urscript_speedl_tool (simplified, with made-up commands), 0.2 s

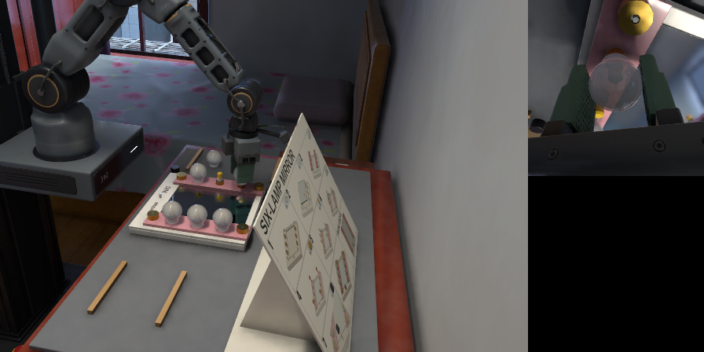R -25 523 988, -1 100 0, 34 1 -94, 40. Base. Camera 599, 3 47 88, 100 -6 0

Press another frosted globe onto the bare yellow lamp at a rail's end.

speedl(in_tool([0.001, 0.002, 0.022, 0.00, 0.00, 0.00]), a=5)
rq_move(170)
set_base([0.000, 0.000, 0.00])
